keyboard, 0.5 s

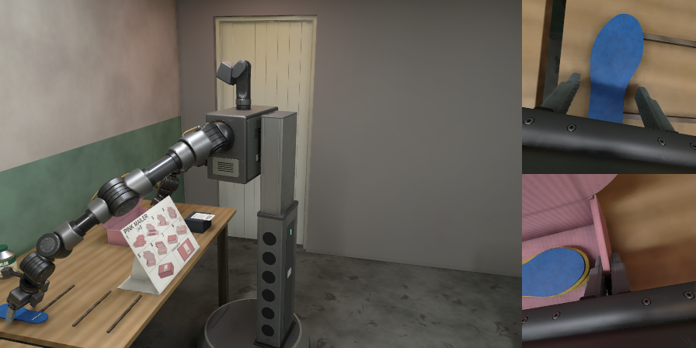R -549 771 1865, -50 86 12, 23 0 97, 8. L -768 792 1088, -46 87 16, 32 0 95, 79. Base. Camera 816, 0 28 96, 100 -1 0

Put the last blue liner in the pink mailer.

R> x8 L> a1 f2 x39
